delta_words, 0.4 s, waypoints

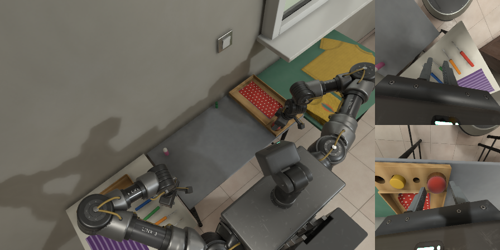R 313 1244 698, -20 97 15, -59 0 -81, 58. L -204 1150 305, 0 100 0, -29 0 -96, 26. Base. Camera 2083, -11 86 50, 99 12 0

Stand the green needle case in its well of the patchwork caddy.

R left 45 up 53 away 25 cw 3 close 6 L right 0 B500500500
